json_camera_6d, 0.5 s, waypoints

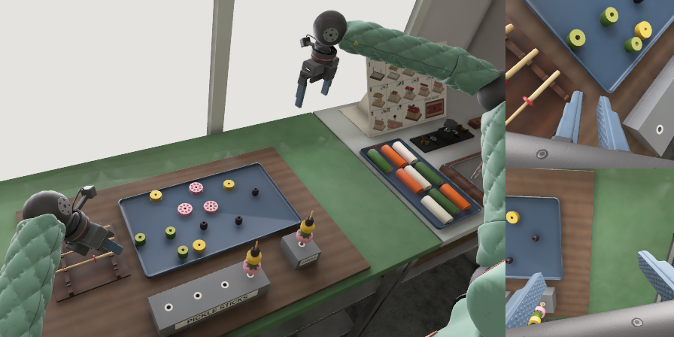R 176 -212 1166, -12 73 67, 72 -40 56, 110. L -335 190 949, 34 49 80, 86 18 -48, 19. Base. Camera 1809, 12 -73 -67
{"right": {"position": [0.176, -0.212, 1.166], "rotation": [-0.681, -0.554, 0.479, 0.722, -0.403, 0.562], "gripper": 0.110}, "left": {"position": [-0.335, 0.190, 0.949], "rotation": [0.377, -0.851, 0.365, 0.861, 0.176, -0.477], "gripper": 0.019}, "base": [0.000, 0.000, 0.000]}

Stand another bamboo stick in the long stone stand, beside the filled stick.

{"right": {"position": [0.176, -0.212, 1.166], "rotation": [-0.681, -0.554, 0.479, 0.722, -0.402, 0.563], "gripper": 0.110}, "left": {"position": [-0.387, 0.194, 0.955], "rotation": [0.655, -0.745, 0.125, 0.656, 0.479, -0.584], "gripper": 0.019}, "base": [0.000, 0.000, 0.000]}
